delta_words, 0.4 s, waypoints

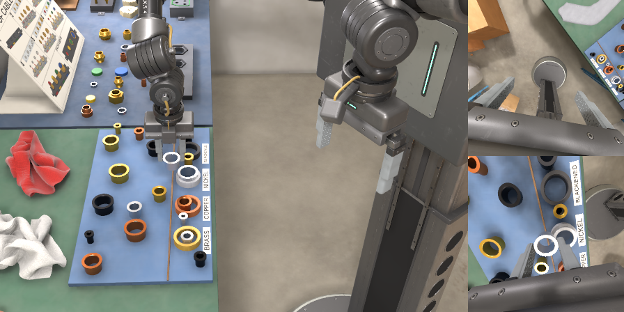R -133 935 1101, -1 100 6, 100 1 6, 41. L 180 555 648, 0 100 0, -60 0 80, 110. Camera 1020, 1 65 76, 100 -2 0

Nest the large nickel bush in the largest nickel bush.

R right 38 down 6 near 9 tipaway 2 close 11 L right 0 tipaway 0
